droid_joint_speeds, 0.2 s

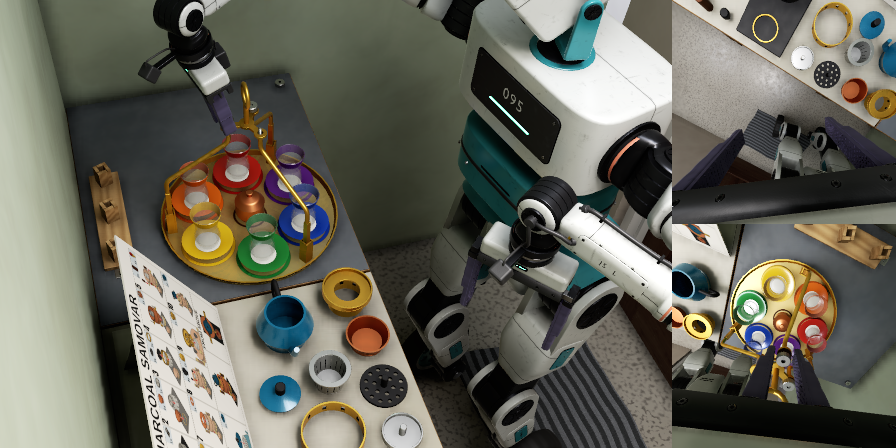R joints 114 42 -115 69 115 -102 23, 496 -335 275, -24 0 -97, 1 -100 -1, 28. L joints 106 66 -87 136 107 -97 97, 300 240 258, 0 0 -100, 43 -90 0, 128. Torso joints 387. Base. Camera 957 722 1352, -36 -53 -76, -86 51 5

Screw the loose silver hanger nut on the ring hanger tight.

[-0.03, -0.06, 0.13, 0.36, -0.45, -0.03, -1.68, 0.78, -0.01, 0.00, -0.01, 0.00, -0.02, 0.01, 0.00, 0.00, 0.004, 0.000, 0.000, 0.00]
